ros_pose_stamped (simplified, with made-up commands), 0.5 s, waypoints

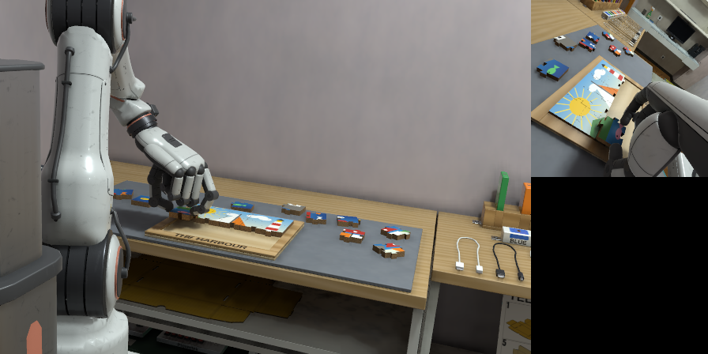R 528 56 38, 2 -1 -100, -2 -100 1, 23, tips 24 37 155, 24 98 157, 9 64 89, -14 60 80, -31 59 72. Base. Camera -592 -445 434, 93 27 -24, 29 -95 8
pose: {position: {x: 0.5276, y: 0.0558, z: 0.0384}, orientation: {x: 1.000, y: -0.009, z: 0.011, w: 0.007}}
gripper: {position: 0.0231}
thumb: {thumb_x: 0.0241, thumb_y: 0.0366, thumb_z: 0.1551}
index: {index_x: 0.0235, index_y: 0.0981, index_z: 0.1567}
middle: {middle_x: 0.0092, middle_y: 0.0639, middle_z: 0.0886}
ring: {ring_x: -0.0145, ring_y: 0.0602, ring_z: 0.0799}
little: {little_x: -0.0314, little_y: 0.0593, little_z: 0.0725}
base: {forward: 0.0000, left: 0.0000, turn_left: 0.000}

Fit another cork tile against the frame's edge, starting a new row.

pose: {position: {x: 0.5267, y: 0.0546, z: 0.0342}, orientation: {x: 1.000, y: -0.009, z: 0.018, w: 0.010}}
gripper: {position: 0.0081}
thumb: {thumb_x: 0.0251, thumb_y: 0.0514, thumb_z: 0.1501}
index: {index_x: 0.0256, index_y: 0.0840, index_z: 0.1515}
middle: {middle_x: 0.0092, middle_y: 0.0640, middle_z: 0.0885}
ring: {ring_x: -0.0148, ring_y: 0.0607, ring_z: 0.0798}
little: {little_x: -0.0305, little_y: 0.0593, little_z: 0.0729}
base: {forward: 0.0000, left: -0.0001, turn_left: 0.000}
